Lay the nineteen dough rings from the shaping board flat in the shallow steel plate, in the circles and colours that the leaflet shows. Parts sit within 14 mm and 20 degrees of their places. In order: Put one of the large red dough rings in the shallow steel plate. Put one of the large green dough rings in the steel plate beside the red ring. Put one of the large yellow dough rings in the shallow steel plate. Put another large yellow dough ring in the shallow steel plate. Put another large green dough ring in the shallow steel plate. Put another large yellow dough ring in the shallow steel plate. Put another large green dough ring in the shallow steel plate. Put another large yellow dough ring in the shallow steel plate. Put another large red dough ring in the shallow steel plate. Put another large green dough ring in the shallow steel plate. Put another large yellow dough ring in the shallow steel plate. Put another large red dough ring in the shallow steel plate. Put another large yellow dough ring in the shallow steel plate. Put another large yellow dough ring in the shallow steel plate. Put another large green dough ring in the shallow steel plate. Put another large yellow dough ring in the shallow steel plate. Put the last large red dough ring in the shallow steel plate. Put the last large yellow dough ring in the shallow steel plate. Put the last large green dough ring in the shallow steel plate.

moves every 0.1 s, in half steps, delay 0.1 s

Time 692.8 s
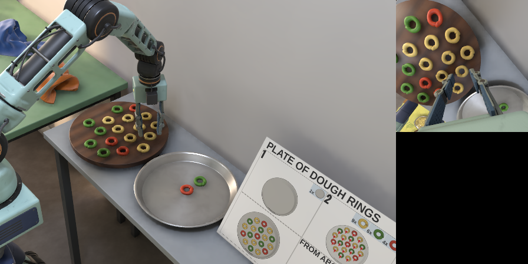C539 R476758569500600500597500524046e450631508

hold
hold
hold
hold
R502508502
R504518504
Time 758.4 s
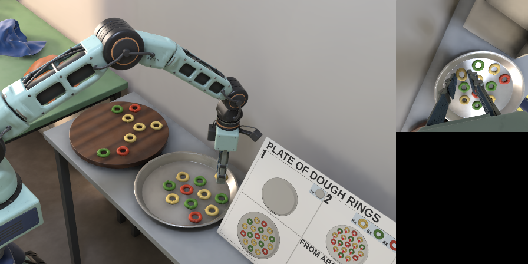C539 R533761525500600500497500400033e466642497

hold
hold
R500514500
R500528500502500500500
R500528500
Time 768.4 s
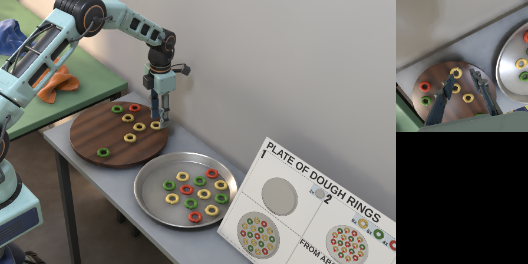C539 R481756582500600500555500417047e440638521

R490512510
hold
hold
hold
R500510502
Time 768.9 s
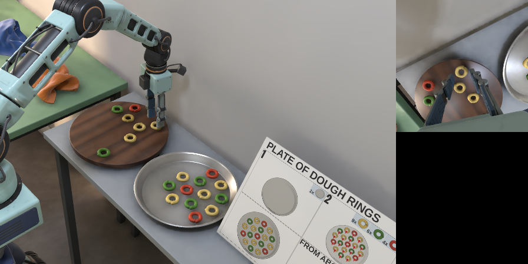C539 R480757583500600500555500417047e440638522

R500522502
R500526502
R500520500
R500512500
R500506500
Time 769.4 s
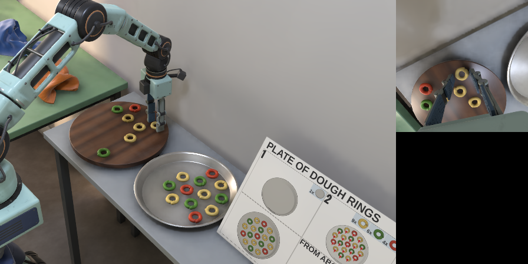C539 R480762583500600500555500417047e441642523

hold
R500500500500500500484
R500500500
hold
hold
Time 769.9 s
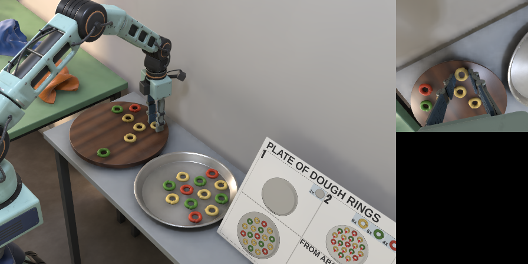C539 R480763584500600500555500417039e441642523

hold
hold
hold
R500490500
R502478498
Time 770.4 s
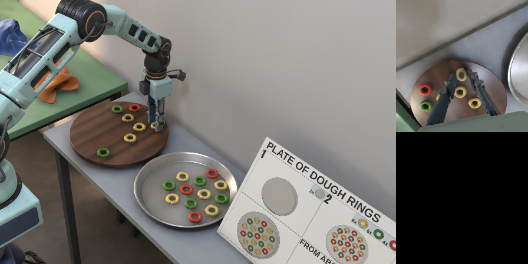C539 R480762584500600500555500417034e441641523

R512464486500496500500
R524458470500490500500
R540468450500486500500
R552484438500484502500
R558494432498482502500
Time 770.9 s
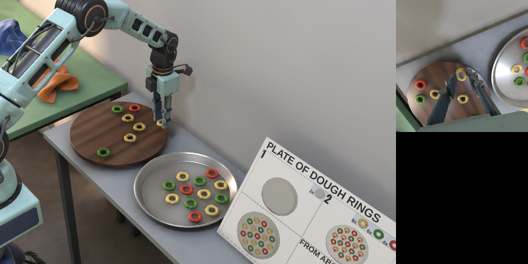C539 R487754576500600501562500421033e443635518

R560498428498480500500
R556500430500482500500
R558500430500482500500
R560506430500482500500
R558512432500482500500
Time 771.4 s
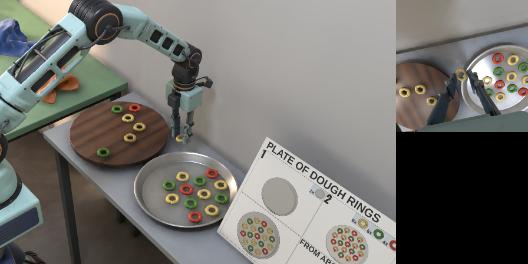C539 R505754555500600501576500435033e454632504

R552524438498482500500
R542532448498482500500
R526534468500484500500
R512530484500488500500
R504518496
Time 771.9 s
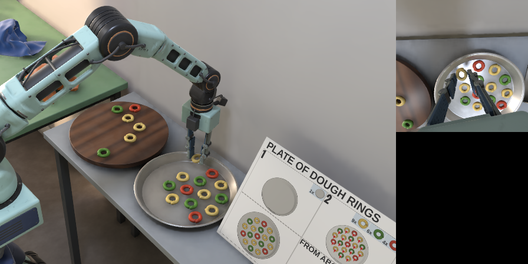C539 R515761543499600500585501447033e461637499

hold
R500498502500500498500
hold
R500500500
hold
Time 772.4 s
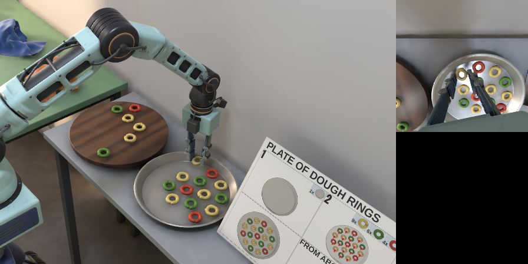C539 R515762543500600500585500448033e462638499

hold
R500514500
R498526498
R498528498
R500520500
R500512500
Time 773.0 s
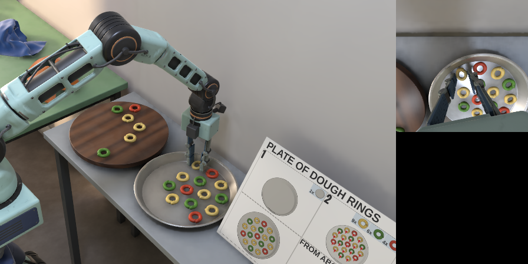C539 R515767543500600500585500448033e463640500

R500506500500500500510
hold
hold
hold
R500498500
R500490500
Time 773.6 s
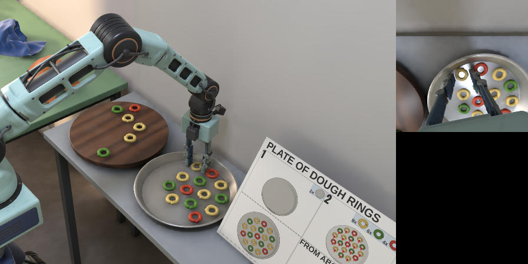C539 R515768543500600500585500448043e463641500

R500476500
R494456504500498500500
R482444508500494500503
R454444522500490500500
R426456534500490502500
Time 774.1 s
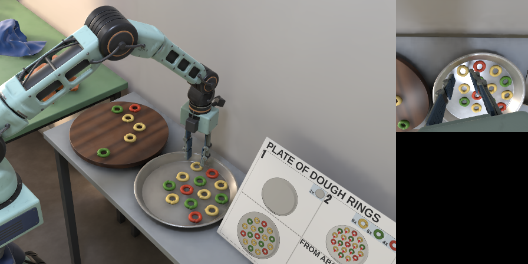C539 R512758544501600500587500451045e458632499

R412476542500490502500
R406490545500490500500
R404498545500490500500
R404500545500488500500
R404502545500488502500e464486522
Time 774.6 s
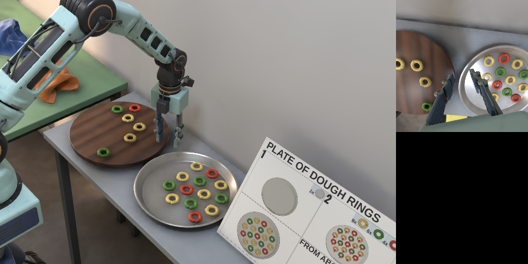C539 R489753555500600501591500459046e448624503

R406502543500490502500e466490522
R414508540500490500500e468496524
R430512534500490500500e474500524
R450516524500490502500
R472518514500492502500
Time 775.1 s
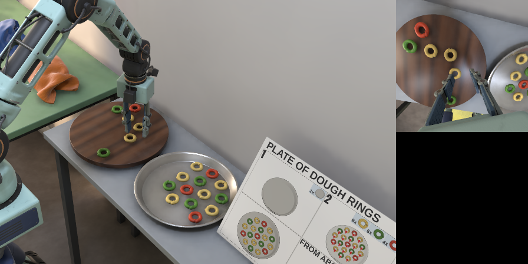C539 R465755566500600500595500468046e438622510

R488514504
hold
R500500500500500500500
hold
hold
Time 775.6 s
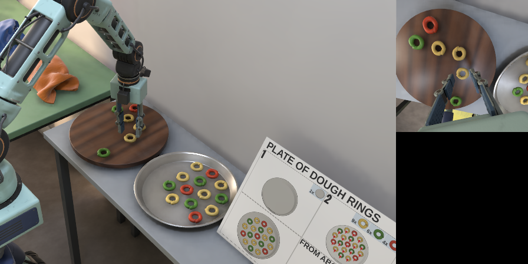C539 R461758567500600500596500472046e438623512

R502510498
R502520498
R500522498
R500518500
R500512500
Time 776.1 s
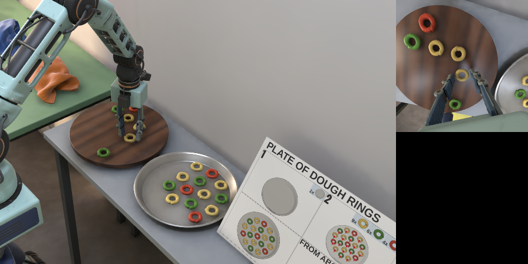C539 R461762567500600500596500472046e439626513

R500506500
hold
hold
R500500500500500500485
hold
hold
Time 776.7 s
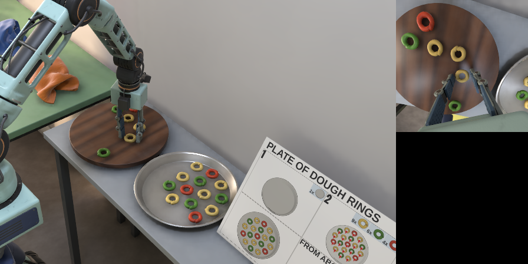C539 R461763567500600500596500472044e439626514

hold
hold
hold
R500494500
R500484500
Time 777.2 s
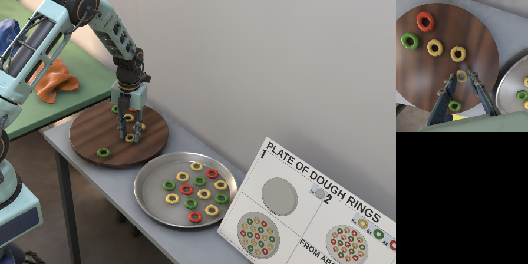C539 R461763567500600500596500472034e439626514

R504472492500498500500
R512462476500496500500
R526462452500496500500
R540474426500494500500
R546488410500492500500
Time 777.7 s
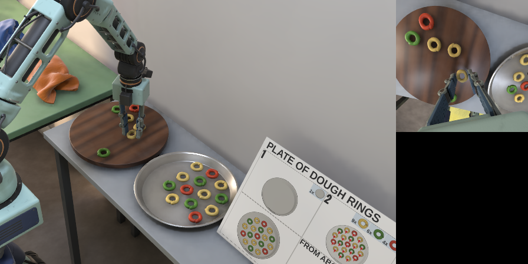C539 R466754559500600501597500475033e440618504

R549496406500492502500
R549500404498492502500
R549502406498492500500
R549500408498492500500
R551500404500492500500
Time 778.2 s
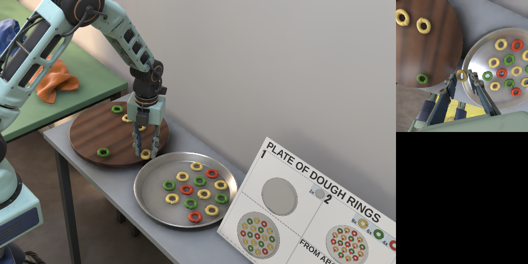C539 R479753534500600500598500482033e447614489

R549500404500492500500
R547500406498492500500
R548502410498490500500
R549508408498490500500
R544518414500492500500
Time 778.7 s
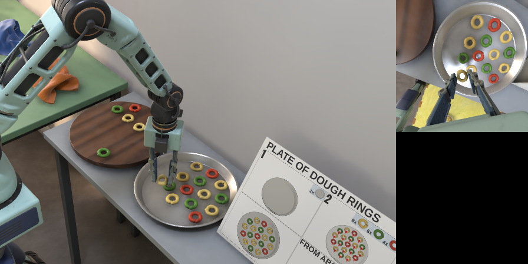C539 R493754508500600500600500491033e453613473

R538528428500492500500
R526534450498494500500
R514534474498494498500
R504524490500496498500
hold
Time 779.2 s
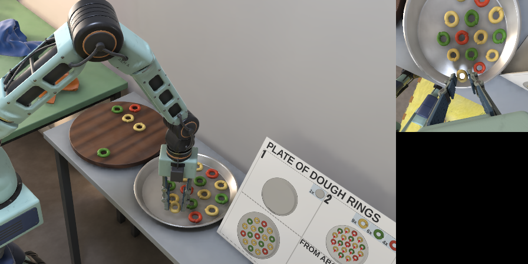C539 R501762494500600500600500497033e460619467

R500502500
hold
hold
R502512500
R504526498
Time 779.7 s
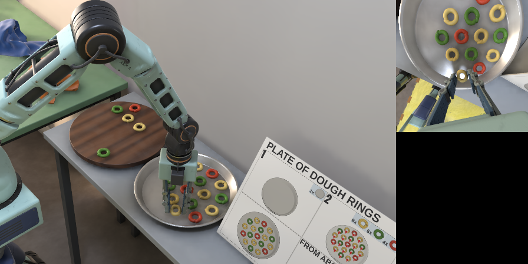C539 R501763493500600500600500497033e461619468

R504526498
R502520500
R500512500
R500506500500500500509
hold
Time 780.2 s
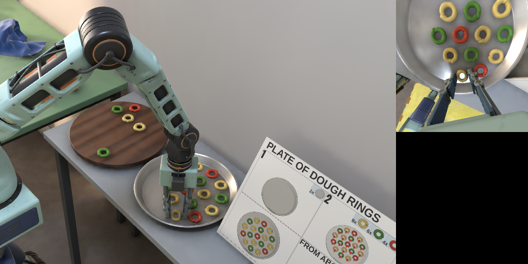C539 R502768493500600500600500497033e463623469

hold
hold
R500498500
R500490500
R498478500
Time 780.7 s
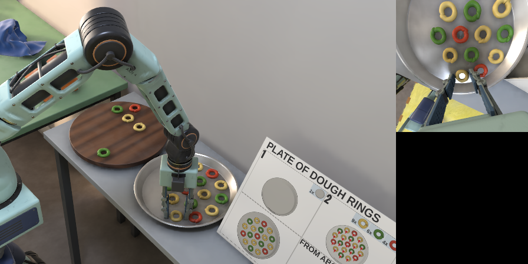C539 R502767493500600500600500498042e463622468

R494458506
R486442514500500500504
R464444534
R442458554
R432476564
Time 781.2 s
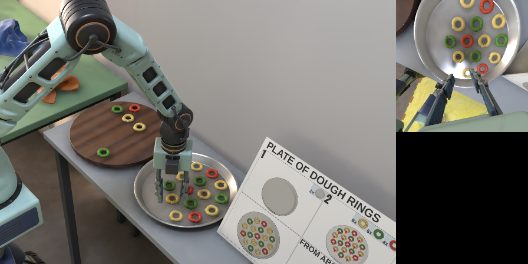C539 R494755500500600500600500498046e453612470

R428490568
R426498570
R428500570
R428500572
R424502570
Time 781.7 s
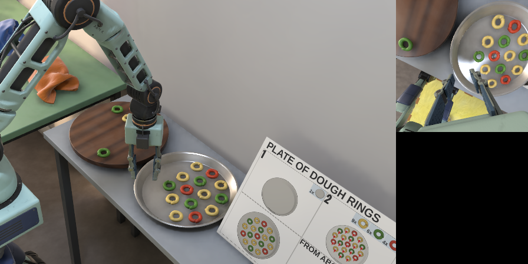C539 R475753517500600500600500497046e445609480

R426500570
R426500570
R426502570500500500500
R426504570
R434508564
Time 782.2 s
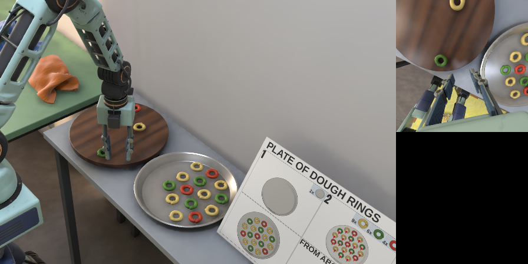C539 R452754538500600500600500498046e433609496

R444512554
R462516536
R478518522
R490512510
hold
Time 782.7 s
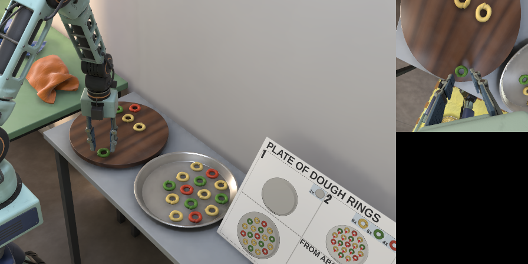C539 R443758547500600500600500497046e430612504

hold
hold
R502510498
R502520498
R502522498
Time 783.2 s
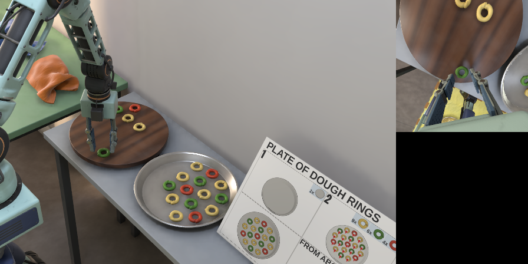C539 R443760547500600500600500498046e431613505

R502518498
R500512500
R500508500
hold
hold
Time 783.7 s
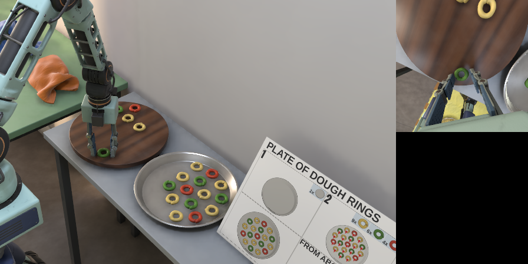C539 R443763547500600500600500497046e431615507

R500500500500500500485
hold
hold
hold
hold
hold
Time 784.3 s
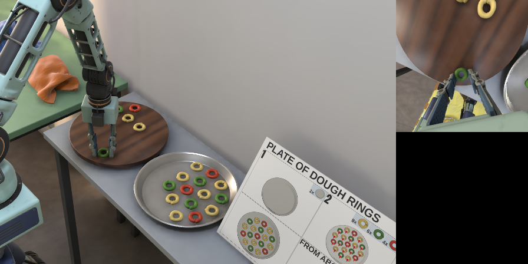C539 R443763547500600500600500497036e431615507

R500498500
R500488500
R502478500500500500496
R518466498
R540458496
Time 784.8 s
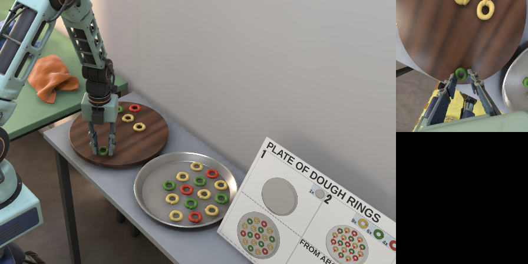C539 R443760547500600500600500498033e431612504

R568466494
R590482494
R602494493
R602500493
R604502493
